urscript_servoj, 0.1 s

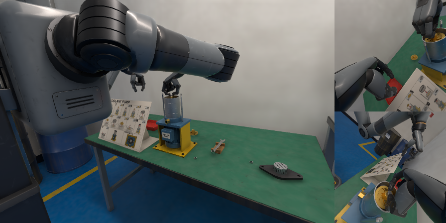R joints 67 39 -52 89 98 -74 -39, 576 16 306, 0 -1 -100, -11 99 -1, 1, tips 17 34 107, 25 58 108, 6 44 66, -13 42 59. L joints 25 18 3 122 25 -107 3, 553 254 340, 1 1 -100, -97 26 0, 12, tips 17 -27 124, 25 -66 125, 6 -44 75, -13 -40 66. Torso joints 683. Base. Camera -94 -498 456, 74 61 -27, 62 -78 -8
servoj([1.1729, 0.6749, -0.9009, 1.5583, 1.7191, -1.2926, -0.6819]) # right
rq_move(253) # right
set_thumb([0.017, 0.034, 0.107]) # right
set_index([0.025, 0.058, 0.108]) # right
set_middle([0.006, 0.044, 0.066]) # right
set_ring([-0.013, 0.042, 0.059]) # right
servoj([0.4299, 0.3135, 0.0557, 2.1325, 0.4334, -1.8715, 0.0513]) # left
rq_move(223) # left
set_thumb([0.017, -0.027, 0.124]) # left
set_index([0.025, -0.066, 0.125]) # left
set_middle([0.006, -0.044, 0.075]) # left
set_ring([-0.013, -0.040, 0.066]) # left
set_torso([0.683])
set_base([0.000, 0.000, 0.0000])

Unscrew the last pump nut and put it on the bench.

servoj([1.1170, 0.7765, -0.9527, 1.7794, 1.4376, -1.1188, -0.1382]) # right
rq_move(244) # right
set_thumb([0.017, 0.031, 0.107]) # right
set_index([0.025, 0.060, 0.109]) # right
set_ring([-0.013, 0.041, 0.060]) # right
servoj([0.4296, 0.3128, 0.0553, 2.1338, 0.4330, -1.8722, 0.0518]) # left
rq_move(225) # left
set_thumb([0.017, -0.027, 0.123]) # left
set_middle([0.006, -0.044, 0.074]) # left
set_base([0.000, 0.000, 0.0001])
